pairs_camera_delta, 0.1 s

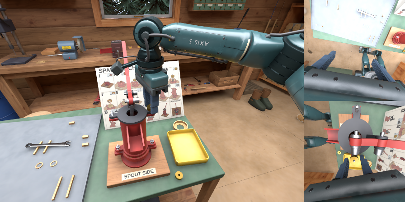R -3 16 434, 1 82 57, -46 -50 73, 33. L -443 7 181, 0 82 57, 98 -11 16, 110. Base. Head -11 34. Camera 506, 0 -82 -57

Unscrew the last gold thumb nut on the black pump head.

R: position x=+0 y=+0 z=+0 rotation rx=+0.5 ry=+23.5 rz=+16.1 | L: position x=+0 y=+0 z=+0 | base forward=+0 left=+0 turn_left=+0.0 | head pan=+0.1 tilt=-0.1
